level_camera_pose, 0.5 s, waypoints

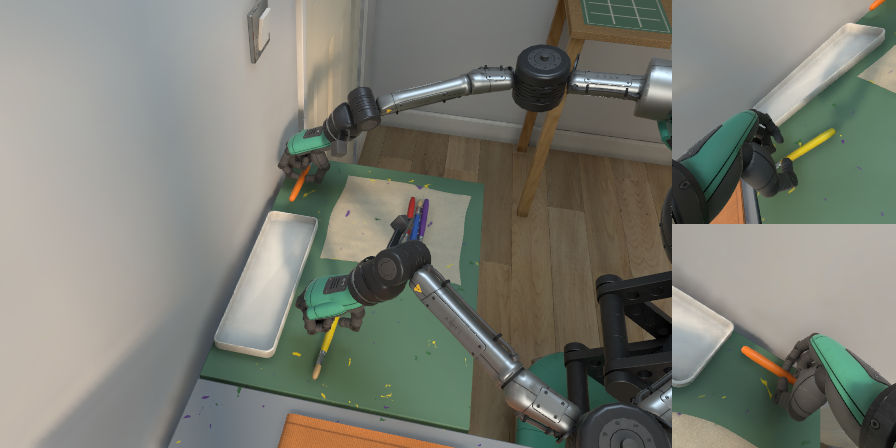R -53 813 977, -7 100 1, -96 -7 26, 2, tips 18 34 106, 19 57 108, 7 44 68, -10 40 60, -21 40 54. L 8 795 596, 1 100 -1, 96 -1 -28, 13, tips 17 -27 107, 18 -67 108, 6 -43 74, -10 -40 66, -22 -39 59. Base. Camera 834, 2 69 72, 100 -2 0
R487703494493600501404493526002t500500500i500500500m500500500r500500500l500500500 L502699399501600499596499472013t500500500i500500500m500500500r500500500l500500500 B500500500

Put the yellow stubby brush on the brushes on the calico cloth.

R509697483496600500403496526000t500503499i501495498m500501496r500501497l500500498 Li500499500l500500499
